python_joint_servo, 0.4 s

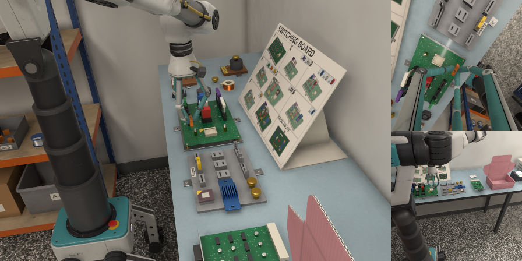R joints 90 46 -118 106 -99 63 61, 428 -172 80, 0 -1 -100, -100 -2 0, 4, tips 0 -12 199, 5 4 197, -4 4 197. Torso joints 483. Base. Camera 388 -1090 616, 5 84 -53, 99 -12 -9
arm.servo_j([1.564, 0.798, -2.067, 1.843, -1.732, 1.099, 1.065])
arm.gripper.move(0.004)
arm.move_thumb(0.000, -0.012, 0.199)
arm.move_index(0.005, 0.004, 0.197)
arm.move_middle(-0.004, 0.004, 0.197)
torso.move(0.483)
base.move(0.000, 0.000, 0.000)

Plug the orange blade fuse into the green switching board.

arm.servo_j([1.528, 0.527, -2.015, 1.771, -1.717, 1.131, 1.268])
arm.gripper.move(0.007)
arm.move_thumb(0.000, 0.005, 0.192)
arm.move_index(-0.010, -0.006, 0.190)
arm.move_middle(0.012, -0.007, 0.190)
